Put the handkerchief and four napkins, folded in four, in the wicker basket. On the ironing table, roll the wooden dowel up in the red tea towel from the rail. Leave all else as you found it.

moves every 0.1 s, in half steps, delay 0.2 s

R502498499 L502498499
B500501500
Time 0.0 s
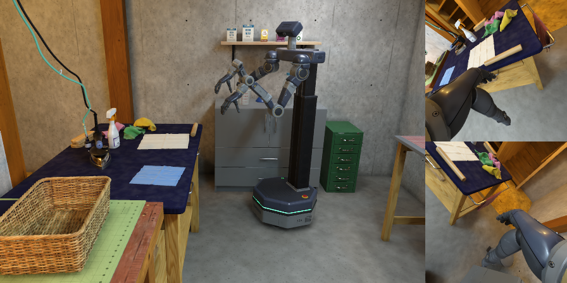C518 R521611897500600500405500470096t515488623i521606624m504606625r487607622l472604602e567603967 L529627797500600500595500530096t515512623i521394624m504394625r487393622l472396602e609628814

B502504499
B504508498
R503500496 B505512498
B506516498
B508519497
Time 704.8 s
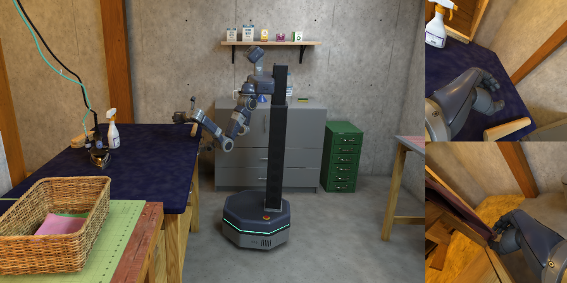C518 R434724861420528447445500584022t515528625i521565626m504566625r488566622l472568609e556675851 L451624755503534594600500497030t515476625i521431625m504431626r487430622l473428609e517664739

R504496489
R503498492
R502498495
hold
hold
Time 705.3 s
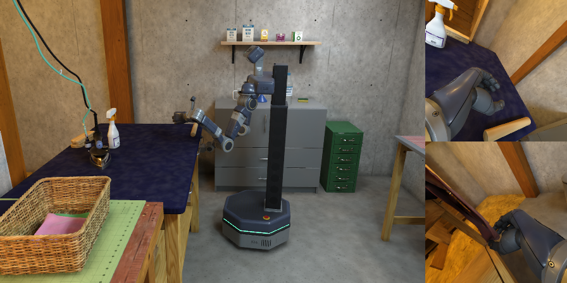C518 R435723858420528447445500584022t515528625i521565626m504566625r488566622l472568609e557675849 L451624755503534594600500497030t515476625i521431625m504431626r487430622l473428609e517664739

hold
hold
hold
hold
R503498501
hold
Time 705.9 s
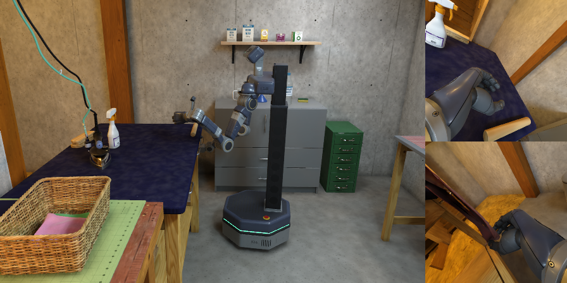C518 R435723858420528447445500584022t515528625i521565626m504566625r488566622l472568609e557675849 L451624755503534594600500497030t515476625i521431625m504431626r487430622l473428609e517664739

hold
R506494499e502498490
R513490498e510498488
R514490497e517502494
R515490499e518502496
R515490499e518502496
R515490499
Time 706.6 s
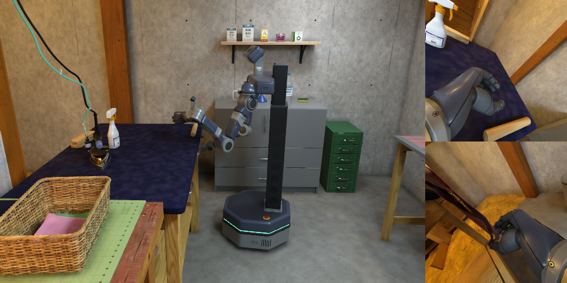C518 R437722858420528447445500584022t515528625i521565626m504566625r488566622l472568609e559675848 L451624755503534594600500497030t515476625i521431625m504431626r487430622l473428609e517664739

hold
hold
hold
hold
hold
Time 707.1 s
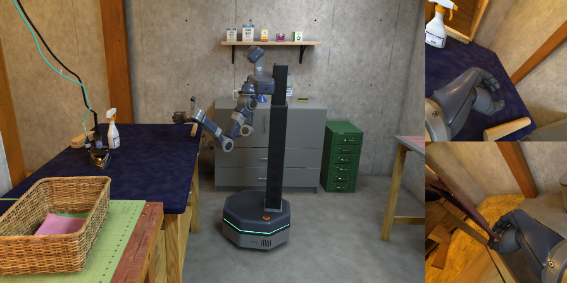C518 R439720858420528447445500584022t515528625i521565626m504566625r488566622l472568609e563675847 L451624755503534594600500497030t515476625i521431625m504431626r487430622l473428609e517664739

hold
hold
hold
hold
hold
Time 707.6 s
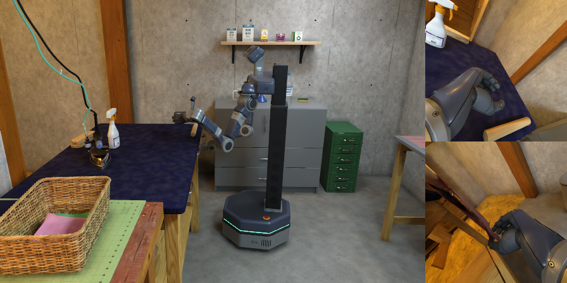C518 R439720858420528447445500584022t515528625i521565626m504566625r488566622l472568609e563675847 L451624755503534594600500497030t515476625i521431625m504431626r487430622l473428609e517664739

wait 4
R498502501
R493506499
R489506501
R489506501
R489506501
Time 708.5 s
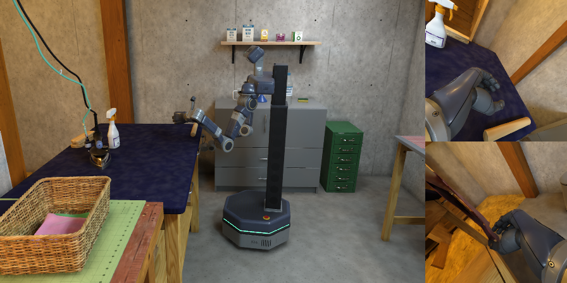C518 R438721857420528447445500583022t515528625i521565626m504566625r488566622l472568609e560675847 L451624755503534594600500497030t515476625i521431625m504431626r487430622l473428609e517664739

R491504500
R496502500
hold
hold
hold
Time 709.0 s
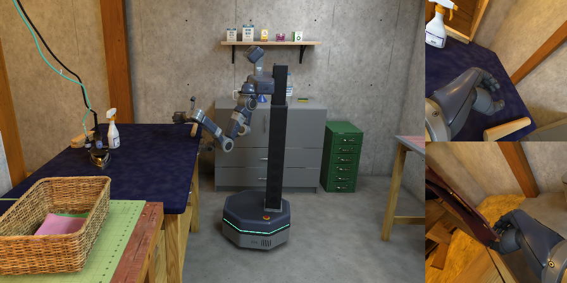C518 R435723858420528447445500584022t515528625i521565626m504566625r488566622l472568609e556674846 L451624755503534594600500497030t515476625i521431625m504431626r487430622l473428609e517664739

hold
hold
hold
hold
hold
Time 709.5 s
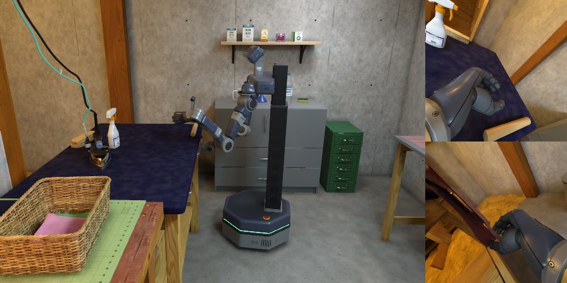C518 R435723857420528447445500584022t515528625i521565626m504566625r488566622l472568609e557674846 L451624755503534594600500497030t515476625i521431625m504431626r487430622l473428609e517664739

hold
R501498506t500502500i500499500m500498500r500498500l500498500
R501498511t500503500i500497500m500497500r500497500l500497500
R502500513t500506499i500496499m500499500r500493500l501493500
R502500513t501512497i500493498m500497499r500493500l501493500
R502498508t501514496i500492498m500496499l500494500
Rt500508497i500495499m500497499
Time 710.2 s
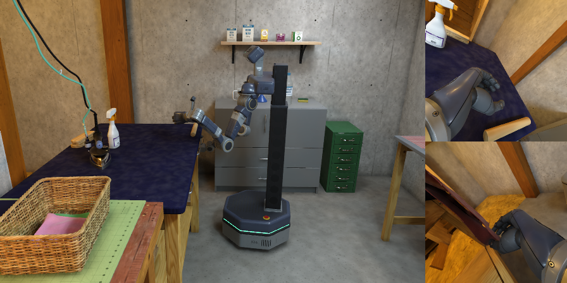C518 R435723860420528447445500584013t516534624i521561625m504563625r488560622l473562609e556674847 L451624755503534594600500497030t515476625i521431625m504431626r487430622l473428609e517664739

Rt500501500i500499500r500498500l500498500
Rt499500500i500499500
Rt500505499i500496499m500498500l500499500
Rt501506498r500499500l500499500
Rt501506498i500496499m500498500r500499500l500499500
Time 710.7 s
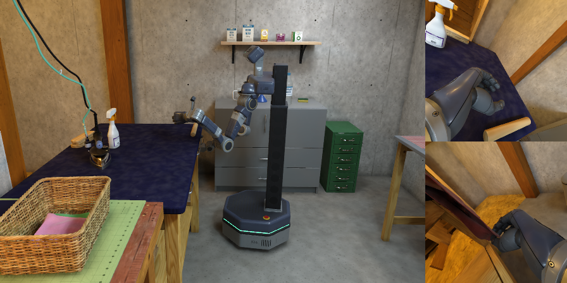C518 R435723860420528447445500584002t516541622i521556624m504560624r488556622l473558609e556674848 L451624755503534594600500497030t515476625i521431625m504431626r487430622l473428609e517664739

Rt501506498i499495499m500498500r500498500l500498500
hold
Rt500507497i499494498m500498499
Ri500494498m500498499r500499500l500499500
Rr500499500
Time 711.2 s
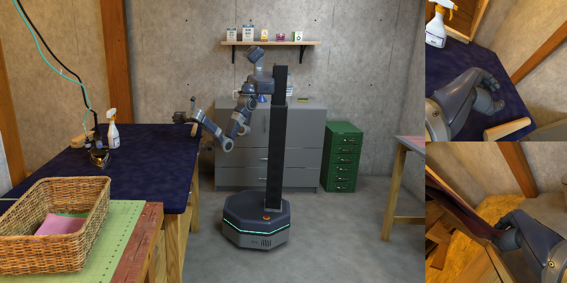C518 R435723860420528447445500584000t516542622i520556625m504558624r488555622l472556609e556674848 L451624755503534594600500497030t515476625i521431625m504431626r487430622l473428609e517664739

Rt501508498
hold
hold
Ri499493498m500498500r500499500l500499500
Rt501508497
R503498505
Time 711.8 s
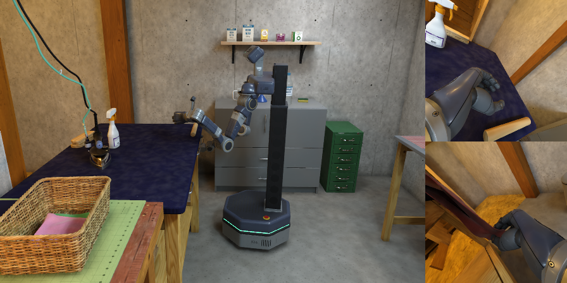C518 R435723860420528447445500584000t516542623i521557625m504557624r488553622l472555609e556674848 L451624755503534594600500497030t515476625i521431625m504431626r487430622l473428609e517664739

R503496519t501509497i500492497m500498499r500499500l500499500
R502494530
R503492534
R504492536l500499500
R503494534m501498499
R503494530
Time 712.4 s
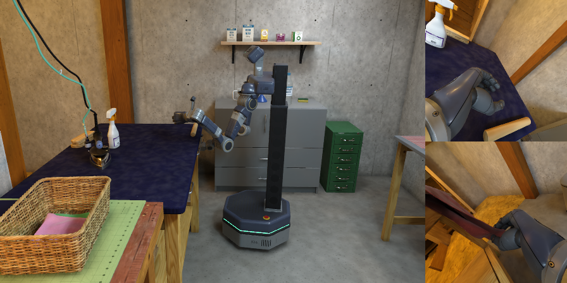C518 R435721867420528447445500584000t516543623i521557625m504557624r488552622l472554609e557675852 L451624755503534594600500497030t515476625i521431625m504431626r487430622l473428609e517664739

hold
R503498505
hold
hold
hold
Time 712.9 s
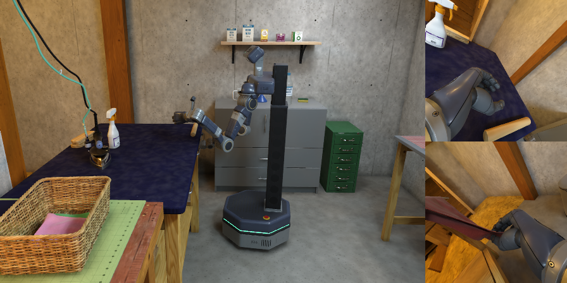C518 R436721871420528447445500584000t516543623i521557625m505557624r488552622l472553609e557676854 L451624755503534594600500497030t515476625i521431625m504431626r487430622l473428609e517664739

hold
hold
hold
hold
hold
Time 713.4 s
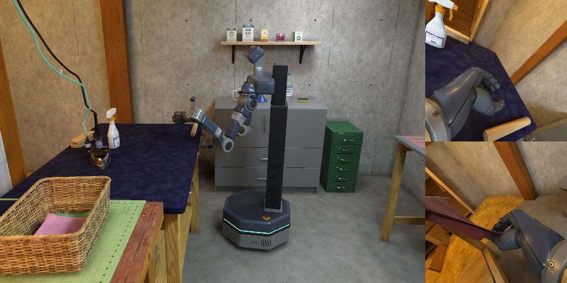C518 R436721871420528447445500584000t516543623i521557625m505557624r488552622l472553609e557676854 L451624755503534594600500497030t515476625i521431625m504431626r487430622l473428609e517664739

hold
Rt500506498i499494498m500499500r500501500l500502500
Rt500497500i500501499m499504500r500507500l499507500
Rt499488501i500507500m499508501r500513500l500510500
Rt499485502i500509500m500509501r500512500l500512500
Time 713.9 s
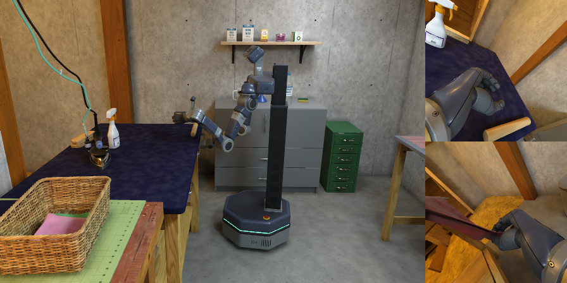C518 R436721871420528447445500584000t516542623i521557625m505557624r488553622l472554609e557676854 L451624755503534594600500497030t515476625i521431625m504431626r487430622l473428609e517664739

Ri500509501r500509500
Ri500504500m500503500l500506500
hold
hold
hold
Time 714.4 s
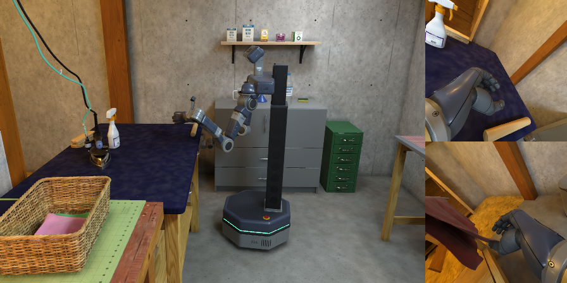C518 R436721871420528447445500584023t514528625i521566625m504566625r488566622l472567609e557676854 L451624755503534594600500497030t515476625i521431625m504431626r487430622l473428609e517664739

hold
hold
hold
hold
hold
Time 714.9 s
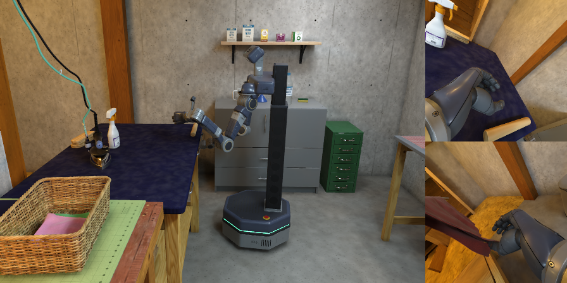C518 R436721871420528447445500584024t515527625i521566625m504566625r488567622l472569609e557676854 L451624755503534594600500497030t515476625i521431625m504431626r487430622l473428609e517664739

hold
hold
hold
hold
hold
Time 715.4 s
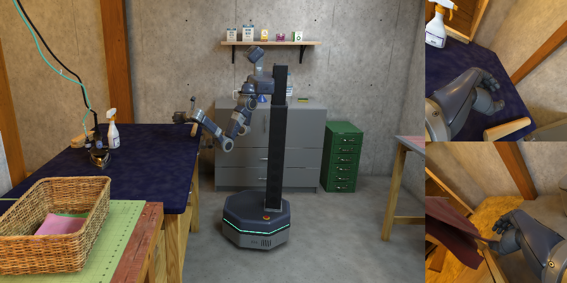C518 R436721871420528447445500584024t515527625i521566625m504566625r488567622l472569609e557676854 L451624755503534594600500497030t515476625i521431625m504431626r487430622l473428609e517664739

hold
hold
hold
hold
hold
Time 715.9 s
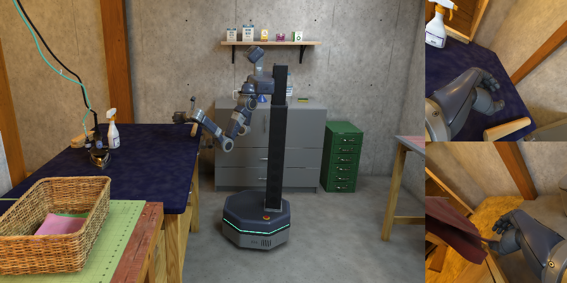C518 R436721871420528447445500584024t515527625i521566625m504566625r488567622l472569609e557676854 L451624755503534594600500497030t515476625i521431625m504431626r487430622l473428609e517664739

hold
hold
hold
hold
hold
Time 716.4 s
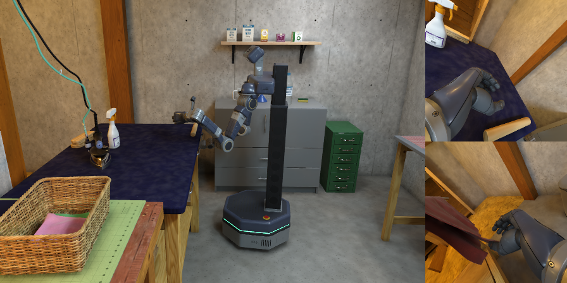C518 R436721871420528447445500584024t515527625i521566625m504566625r488567622l472569609e557676854 L451624755503534594600500497030t515476625i521431625m504431626r487430622l473428609e517664739

hold
hold
hold
hold
hold
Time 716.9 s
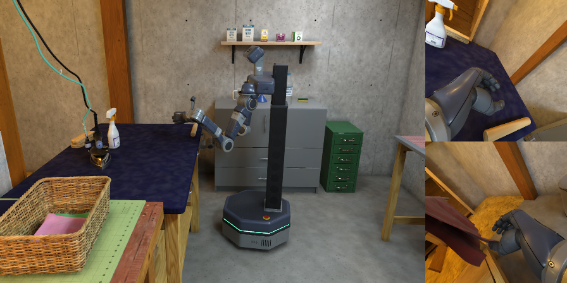C518 R436721871420528447445500584024t515527625i521566625m504566625r488567622l472569609e557676854 L451624755503534594600500497030t515476625i521431625m504431626r487430622l473428609e517664739

hold
hold
hold
hold
R501498497t500503499i500499500m500499500r500498500l500498500
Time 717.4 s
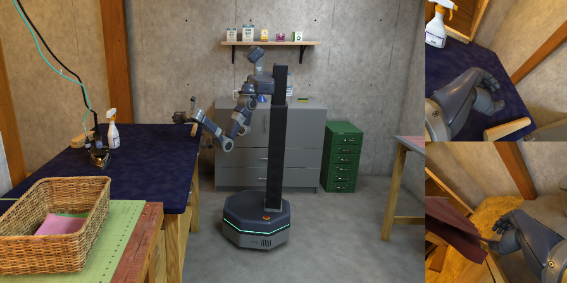C518 R436721871420528447445500584024t515527625i521566625m504566625r488567622l472569609e557676854 L451624755503534594600500497030t515476625i521431625m504431626r487430622l473428609e517664739

R500498496t501505499r500494500l500495500
R502500495t501510498i500497500m500498500
R502500495t500504500i500496500m500495500l501496500
Ri500496500
Rt500499500i500499500m500499500r500498500l500497500
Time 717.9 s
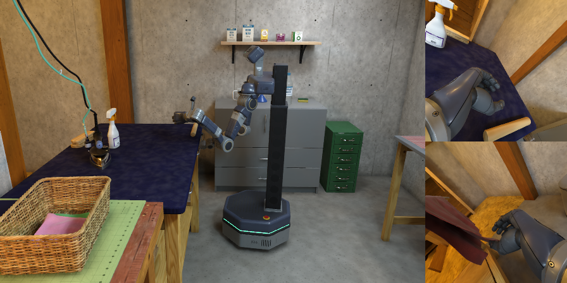C518 R436721870420528447445500584016t515534623i521564625m504565625r488562622l472564609e557676853 L451624755503534594600500497030t515476625i521431625m504431626r487430622l473428609e517664739

R502500499t501506498i500497499m500499499r500496500l500496500
Rt500503500i500496500m500495500r500495500l500495500
Rt500501501m500496500r500495500l500494500
Rt499499502i500497501m500496501r500495500l500494500
Rt500502501i500496500m500495500r500495500l500494500
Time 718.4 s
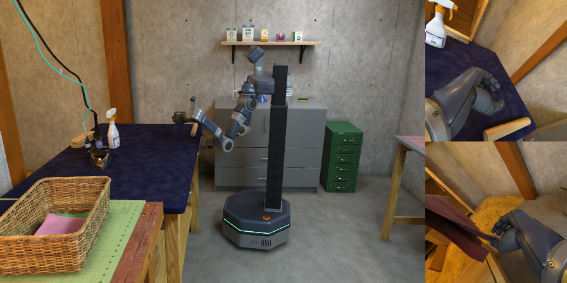C518 R436721870420528447445500584007t516537623i521559625m504559625r488557622l473559609e557676853 L451624755503534594600500497030t515476625i521431625m504431626r487430622l473428609e517664739

Rt500504500i500495500m500495500r500495500l500494500
Rt500506500i500494500m500494500r500494500l500495500
Rt500505500i500495500m500495500
Rt500506500i500494499m500495500
Rt500507499i500493498m500495499
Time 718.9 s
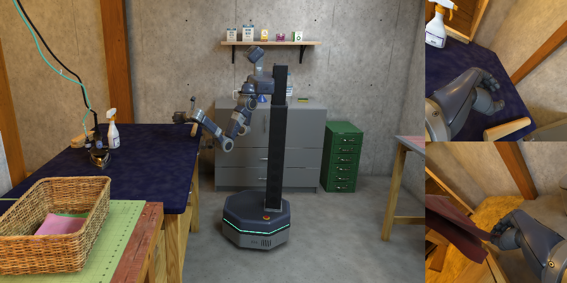C518 R436721870420528447445500584000t515540625i521553626m504552626r488549622l472550610e557676853 L451624755503534594600500497030t515476625i521431625m504431626r487430622l473428609e517664739

Ri500496499m500498499
Rt500511496i499492497m501497498
Rt501517493i498489496m501495497
Rt501518493
Ri499489496
hold
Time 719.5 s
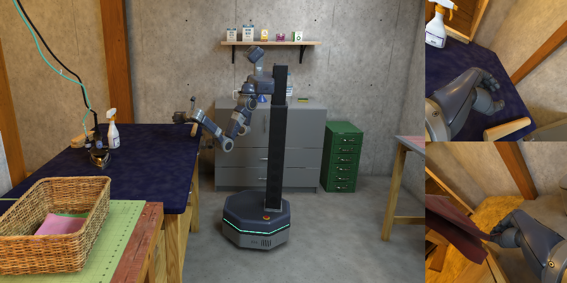C518 R436721870420528447445500584000t515541625i521552626m504550626r488547622l472549610e557676853 L451624755503534594600500497030t515476625i521431625m504431626r487430622l473428609e517664739

hold
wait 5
R503490525504500498500
R506482548508500494500
R509478554510500493500
R507474550508502494500
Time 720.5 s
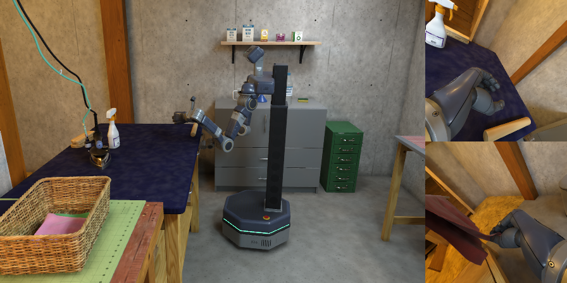C518 R436720873420530448445499584000t515541625i522551626m504549625r488547622l472549610e559676856 L450624755503534594600500497030t515476625i521431625m504431626r487430622l473428609e517664739

R506470548508502494500
R506466544508500494500
R506464539508500494500
R503462534510500493500
R502460530514500493500
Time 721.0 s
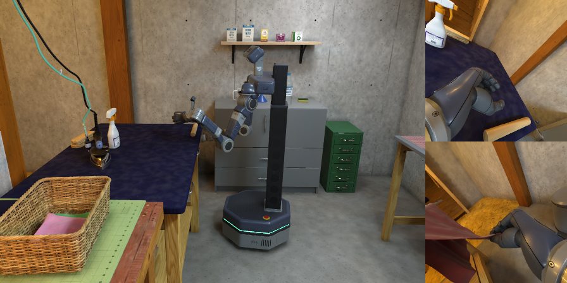C518 R437713885422539451445496584000t515541625i522551626m504549625r488547622l472549610e562678862 L451624755503534594600500497030t515476625i521431625m504431626r487430622l473428609e517664739

R502456530519500493500
R501452529520498495500
R502448526520496495500
R502444526522498494500
R503440523521498492500
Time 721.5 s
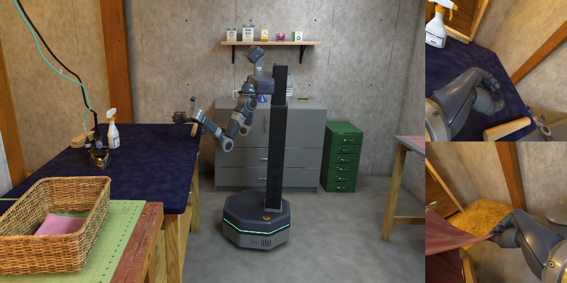C518 R438701895426552458444485581000t515541625i522551626m504549625r488547622l472549610e561678862 L451624755503534594600500497030t515476625i521431625m504431626r487430622l473428609e517664739

R501436520519498493500
R502432517520498495500
R503428514522496494500
R502430513519496493500
R501456506512498496500
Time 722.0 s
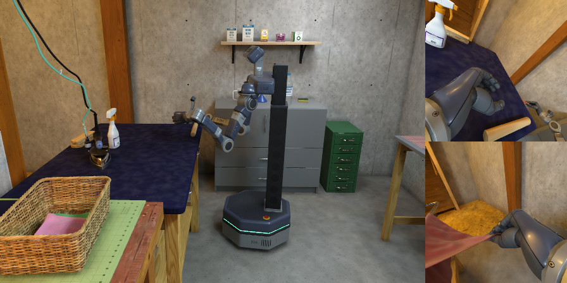C518 R438684901430564468441474576000t515541625i522552626m504549625r488547622l472549610e555676860 L451624755503534594600500497030t515476625i521431625m504431626r487430622l473428609e517664739

hold
hold
R501500502
hold
hold
hold
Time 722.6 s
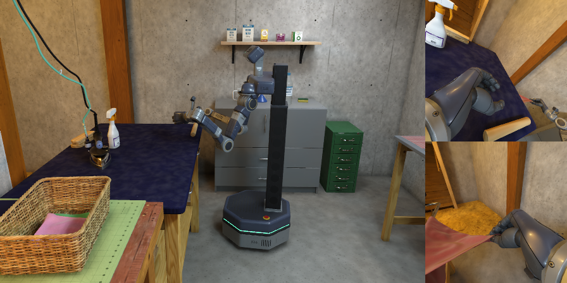C518 R438676903432568472439470573000t515541625i522552626m504549625r488547622l472549610e552676860 L451624755503534594600500497030t515476625i521431625m504431626r487430622l473428609e517664739

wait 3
R503498501
R503492501e500492500 L503492501e500492500
R503484501e500484500 L503482501e500484500
R503476501e498476501 L503476501e500476500
R503468501e497468499 L503470501e501470502
R501460502e497462499 L503462501e500462500
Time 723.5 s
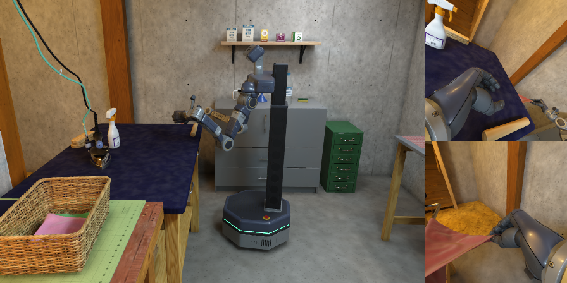C518 R438673903432568472439470573000t515541625i522552626m504549625r488547622l472549610e552672860 L451621755503534594600500497030t515476625i521431625m504431626r487430622l473428609e517661739

R500456500e496458500 L504454503e497458499
R503450501e496458500 L503448501e495454498
R503450501e497458499 L501450502e495456498
R503456501e497458499 L503454501e497458499
R502460499e497460499 L503458501e500460500
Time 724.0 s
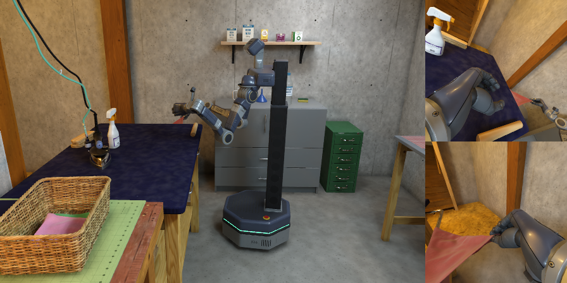C518 R438660903432568472439469573000t515541625i522552626m504549625r488547622l472549610e552661860 L451608755503534594600500497030t515476625i521431625m504431626r487430622l473428609e516649738

R503460501e497460499 L503460501e500460500
R503462501e498460501 L503462501e501462502
R503460501e498460501 L503460501e501460502
R503458501e498460501 L503458501e498460501
R501460502e497460499 L503458501e500460500
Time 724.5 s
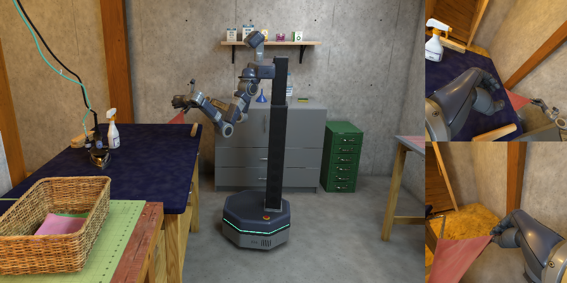C518 R438649903432568472439470573000t515541625i522552626m504549625r488547622l472549610e552650860 L451597755503534594600500497030t515476625i521431625m504431626r487430622l473428609e517638738

R501462502e497460499 L504460503e500460500
R503458501e497460499 L503458501e500460500
R503458501e498460501 L503460501e500460500
R503462501e500460500 L503460501e501460502
R503460501e500460500 L503458501e498460501
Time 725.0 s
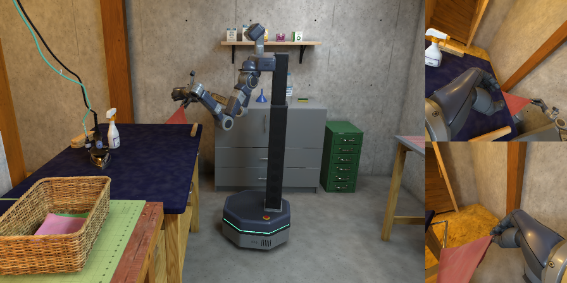C518 R438638903432568472439470573000t515541625i522552626m504549625r488547622l472549610e552639860 L451586755503534594600500497030t515476625i521431625m504431626r487430622l473428609e517626738

R503460501e497460499 L502460504e498460501
R503462501e497460499 L502462504e501462502
R502460499e498460501 L503460501e500460500
R503458501e498460501 L504456500e499458498
R504458503e497458499 L503456501e499458498
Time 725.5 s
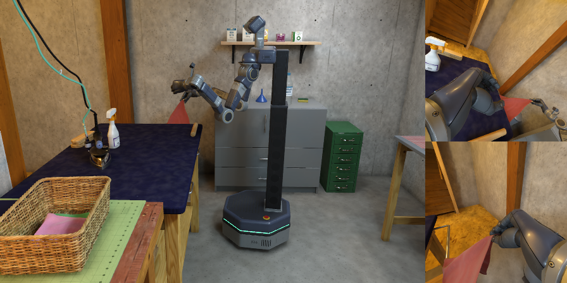C518 R438628902432568472439470573000t515541625i522552626m504549625r488547622l472549610e552630860 L450576755503534594600500497030t515476625i521431625m504431626r487430622l473428609e517618739

R503458501e497458499 L503458501e500460500
R502460499e498460501 L503460501e499460503
R503460501e498460501 L503460501e498460501
R502460504e497460499 L504460503e500460500
R501458502e496458500 L503458501e500460500
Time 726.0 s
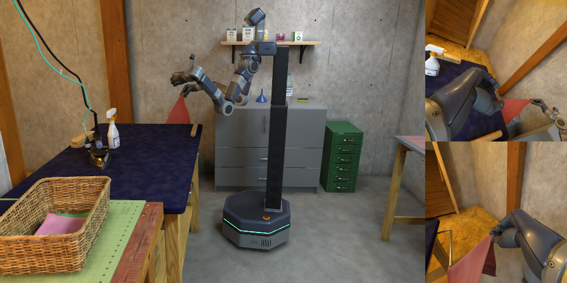C518 R438616902432568472439470573000t515541625i522552626m504549625r488547622l472549610e552616860 L450563755503534594600500497030t515476625i521431625m504431626r487430622l473428609e516604738

R503458501e497458499 L503458501e498458501
R503458501e497458499 L503458501e498458501
R503462501e500460500 L504462503e501460502
R503470501e503460501 L503468501e505464502
R503478501e503468501 L503476501e504472503
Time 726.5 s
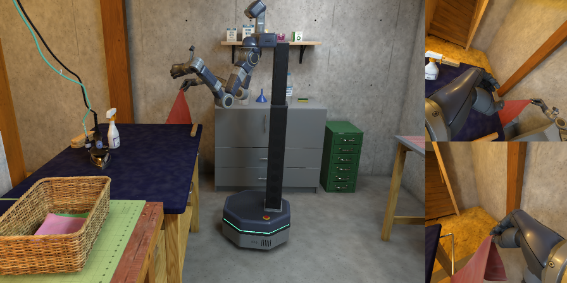C518 R438605903432568472439470573000t515541625i522552626m504549625r488547622l472549610e552607860 L450553755503534594600500497030t515476625i521431625m504431626r487430622l473428609e517595739

R503484501e500482500 L503486501e501484502
hold
L503496501
hold
hold
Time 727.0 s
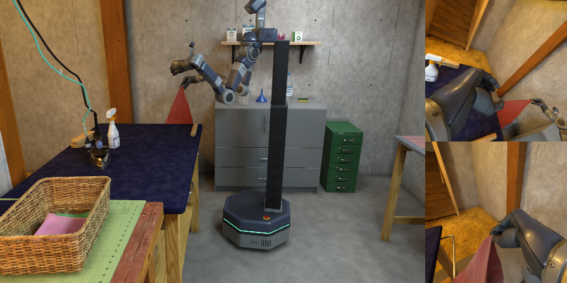C518 R438602903432568472439470573000t515541625i522552626m504549625r488547622l472549610e553600860 L450549755503534594600500497030t515476625i521431625m504431626r487430622l473428609e518589739

hold
hold
hold
hold
hold
hold
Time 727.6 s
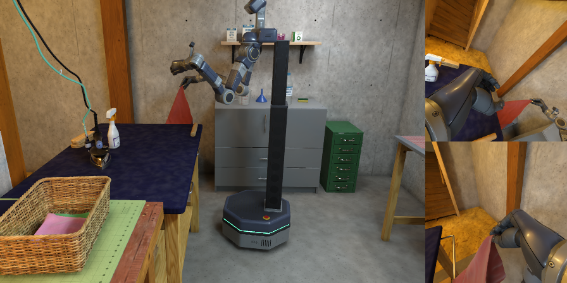C518 R438601903432568472439470573000t515541625i522552626m504549625r488547622l472549610e552601860 L451549755503534594600500497030t515476625i521431625m504431626r487430622l473428609e517589739

R503462496508494498500 L504514513
R502428490517486494500 L503530525
R501418488521484492500 L503534528500498500500
R501420488522484494500 L504534527
R501422484522484494500 L505534529
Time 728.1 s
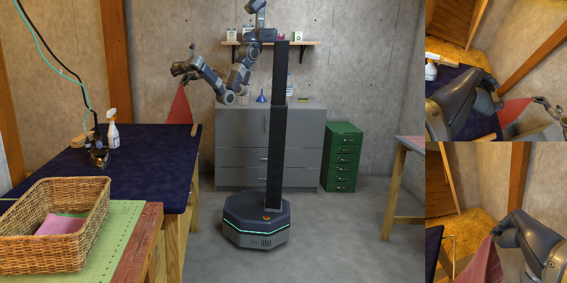C518 R438592901436572473433466566000t515541625i522552626m504549625r488547622l472549610e546598860 L451554758503534594600500497030t515476625i521431625m504431626r487430622l473428609e521592743

R501424484522484494500 L504534527
R503426483519482493500 L503534525
R502428481519482493500 L504534527
R501432479522484494500 L504534527502500499500
R501436479520484495500 L504536527t500501500r500499500
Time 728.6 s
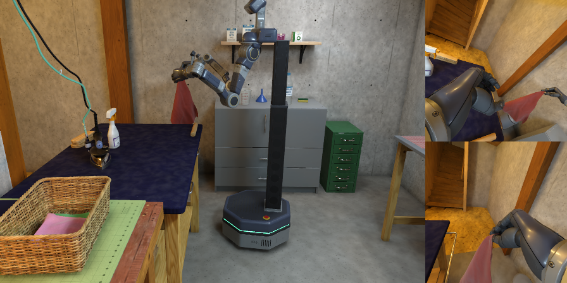C518 R438571897445581479422459547000t515541625i522552626m504549625r488547622l472549610e532592862 L451564766502534594600500497030t515476625i521431625m504431626r487430622l473428609e528597749

R502438477516486497500 L504534527
R504440476515486499500 L504534527
R505440473513486500500e462466496 L503534525
R504442471512488501500 L504534527501500502500
R503444470513488500500 L504536527
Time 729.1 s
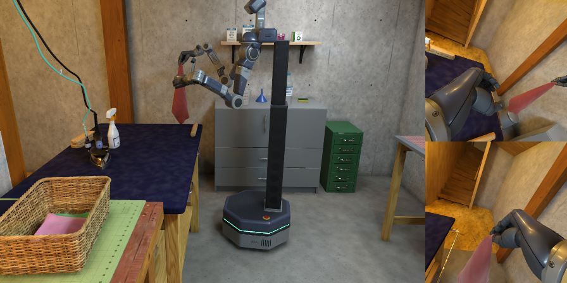C518 R438554891450586487415455527000t515541625i522552626m504549625r488547622l472549610e521583863 L451574773503533594600500497031t515476625i521431625m504431626r487429622l473428609e535600754

R505446469513488500500 L503536525i500499500m500499500l500499500
R506448466513488498500 L502534526
R506450463513486498500 L503534528
R506452463513486500500 L504534527502500499500
R506454462513488500500 L504534527
